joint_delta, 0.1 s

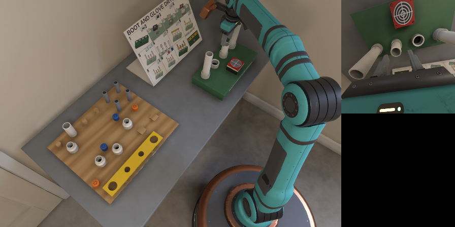R joints 26 11 90 0 79 -41, 699 -313 163, 0 0 -100, -26 96 0, 51. Base. Camera 156 432 989, 40 -30 -87, -60 -80 0

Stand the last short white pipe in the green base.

R470475478500547558500 B500500500
